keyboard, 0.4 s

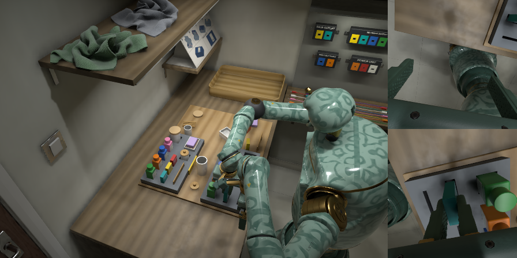R 105 959 687, 0 100 1, -93 0 37, 15. L 148 827 513, 0 100 0, 37 0 93, 110. Base. Camera 1058, -2 67 74, 100 3 0

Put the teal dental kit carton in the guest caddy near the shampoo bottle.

R> f9 w1 x2
